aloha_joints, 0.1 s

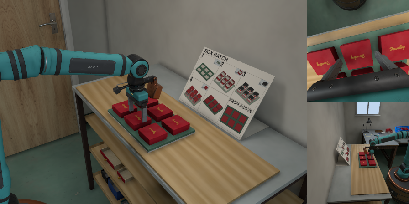R joints -12 2 103 0 74 -2, 660 126 81, 0 0 -100, -24 97 0, 98. Camera 348 -932 780, 30 81 -50, 94 -34 0
[-0.207, 0.041, 1.805, -0.002, 1.293, -0.031, 0.89]

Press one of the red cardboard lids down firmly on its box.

[-0.208, 0.041, 1.808, -0.002, 1.289, -0.031, 0.92]
